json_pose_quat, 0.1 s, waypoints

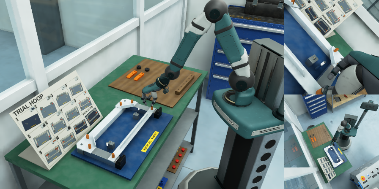R 424 -241 905, 0 1 -100, 81 -58 -1, 8, tips 15 31 123, 15 65 125, 6 43 74. Base. Camera 817 875 1746, -25 -80 -55, -95 30 1
{"arm": {"position": [0.424, -0.241, 0.905], "rotation": [0.003, -0.890, -0.456, 0.000], "gripper": 0.008, "thumb": [0.015, 0.031, 0.123], "index": [0.015, 0.065, 0.125], "middle": [0.006, 0.043, 0.074]}, "base": [0.000, 0.000, 0.000]}

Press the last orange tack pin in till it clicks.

{"arm": {"position": [0.424, -0.241, 0.897], "rotation": [0.001, -0.890, -0.457, 0.001], "gripper": 0.014, "thumb": [0.015, 0.023, 0.125], "index": [0.015, 0.068, 0.125], "middle": [0.006, 0.044, 0.074]}}
